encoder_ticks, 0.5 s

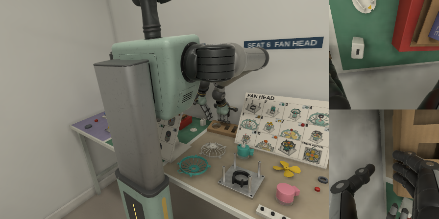R joints 85 5 -120 78 -48 -28 -21, 641 3 71, 50 3 -86, -86 -5 -50, 30, tips 0 -25 145, 23 23 147, 0 23 146, -23 23 146. L joints 89 14 -120 69 -76 0 60, 589 202 90, -1 29 -96, -5 96 29, 126, tips 0 102 125, 23 -101 129, 0 -99 133, -23 -101 130. Torso joints 828. Base. Camera -481 -543 655, 66 65 -37, 66 -74 -12
3012,2106,679,2931,1501,1735,1805,30,0,-25,145,23,23,147,0,23,146,-23,23,146,3055,2202,684,2831,1188,2053,2726,126,0,102,125,23,-101,129,0,-99,133,-23,-101,130,828,0,0,2048

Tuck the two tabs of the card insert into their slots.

3010,2106,678,2930,1504,1734,1803,30,0,-25,145,23,23,147,0,23,146,-23,22,147,3066,2200,669,2857,1194,2063,2752,126,0,103,125,23,-103,128,0,-102,128,-23,-102,128,829,0,0,2048
